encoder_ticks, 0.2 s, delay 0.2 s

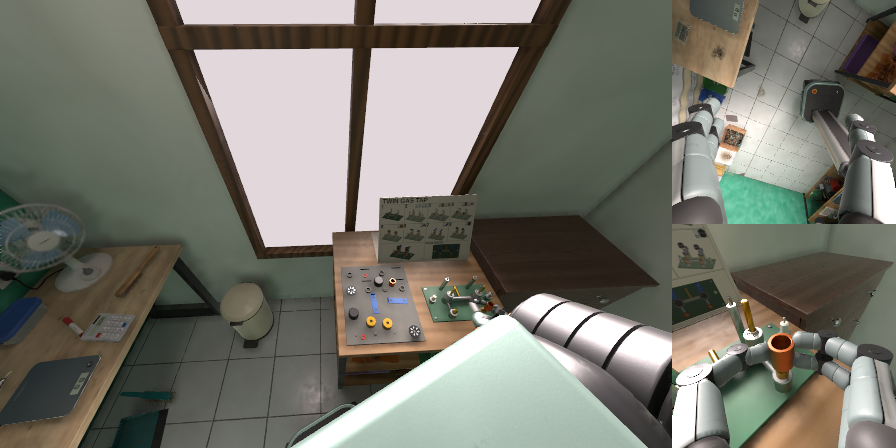R joints -36 33 71 -68 -50 -130, 200 -687 82, 41 -86 -32, -90 -44 3, 18, tips 0 -20 130, 12 16 130, -12 15 130. L joints 25 81 114 -87 115 -63, 388 453 521, 1 -1 -100, 0 -100 1, 126, tips 0 75 145, 12 -74 147, -12 -74 147. Torso joints 899. Base. Head -26 46. Camera 124 -35 862, 63 -30 -72, -43 -90 0
1635,2429,2856,1278,1481,573,18,0,-20,130,12,16,130,-12,15,130,2328,2975,3347,1058,3355,1327,126,0,75,145,12,-74,147,-12,-74,147,899,0,0,2048,1755,2570

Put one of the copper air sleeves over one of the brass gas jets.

1650,2420,2833,1253,1487,599,3,0,-13,127,12,11,127,-12,9,127,2328,2974,3346,1058,3355,1327,126,0,75,145,12,-74,147,-12,-74,147,899,0,0,2048,1756,2570
